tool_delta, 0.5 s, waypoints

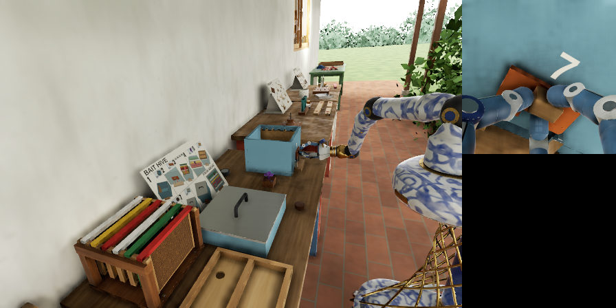R 351 567 1334, -92 9 39, 39 0 92, 16, tips 0 -14 146, 15 8 146, -15 8 146. Base. Camera 649, -3 38 92, 100 8 0

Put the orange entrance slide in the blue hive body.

R484501503500502500485t500501499i491499496m509499497 B500500500
